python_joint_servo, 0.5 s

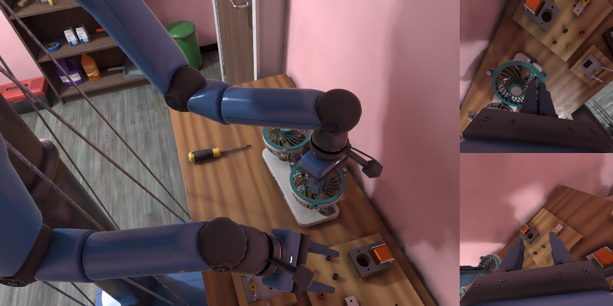R joints 6 -23 122 1 -46 -155, 469 -257 186, 79 -8 -60, -35 -86 -36, 51. L joints -34 28 77 0 -106 158, 508 -72 178, 0 1 -100, -83 -56 0, 8. Torso joints 794. Base. Camera 319 -440 768, 1 64 -76, 99 -11 -8
right.servo_j([0.113, -0.398, 2.122, 0.018, -0.802, -2.701])
right.gripper.move(0.051)
left.servo_j([-0.593, 0.484, 1.352, -0.003, -1.844, 2.754])
left.gripper.move(0.008)
torso.move(0.794)
base.move(0.000, 0.000, 0.000)

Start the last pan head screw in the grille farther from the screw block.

right.servo_j([0.114, -0.398, 2.121, 0.020, -0.802, -2.703])
left.servo_j([-0.627, 0.511, 1.296, 0.005, -1.809, 2.914])
left.gripper.move(0.000)
